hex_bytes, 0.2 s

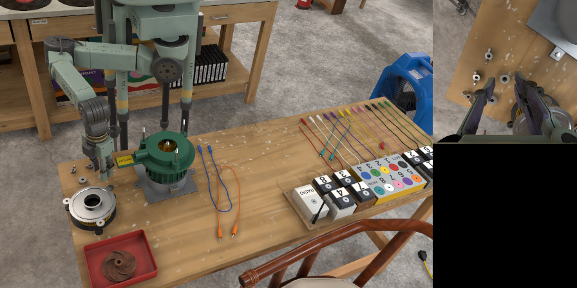R -246 959 842, 1 100 0, 81 0 -59, 38. Base. Camera 998, 9 69 72, 99 -13 0

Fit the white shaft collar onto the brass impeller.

7F9801855800800800AF0800800800
